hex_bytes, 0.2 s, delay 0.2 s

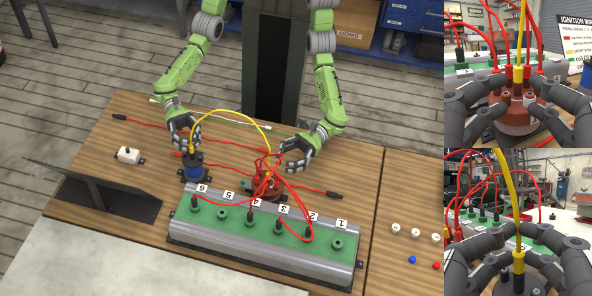R -128 1255 989, 38 0 -92, -92 -2 -38, 0, tips 19 -8 144, 18 8 145, -18 12 145, -18 -11 145. L 172 1322 957, -74 1 -68, -68 0 74, 23, tips 19 19 147, 18 -20 147, -18 -19 147, -18 19 147. Base. Camera 2252, -2 79 61, 100 2 0

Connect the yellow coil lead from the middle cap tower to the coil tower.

7877F27ED800800800FFF8008008008008008008008008008008008008007FD7FC800800800D30800800800800800800800800800800800800800800800
